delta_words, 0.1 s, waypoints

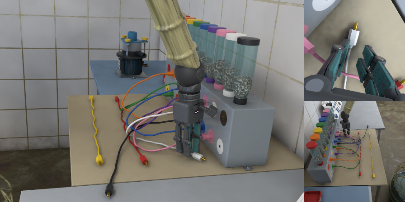R 133 472 984, 6 100 -2, -70 2 -72, 29. Base. Camera 503, 2 32 95, 100 -5 0

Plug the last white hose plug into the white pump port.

R left 4 down 10 near 5 tipnear 1 tipleft 1 close 17 B500500499
